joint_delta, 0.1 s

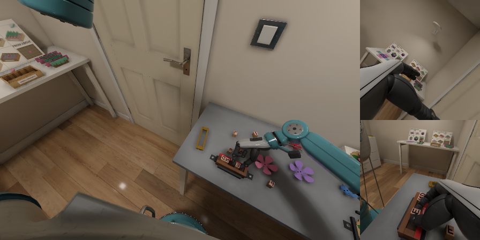R joints 52 42 -61 83 107 -74 -36, 397 -150 44, -54 16 -82, 30 96 -1, 4, tips 16 32 124, 16 59 125, 7 45 63. L joints -3 147 32 134 -115 106 28, 451 368 542, 93 35 -10, 35 -94 0, 96, tips 15 12 123, 21 -106 124, 4 -106 125. Torso joints 310. Base. Camera 141 20 561, 62 17 -77, 26 -96 0

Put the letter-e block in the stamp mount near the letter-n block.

R500500500500500500500501t500499500i500501500m500500500 B500500500
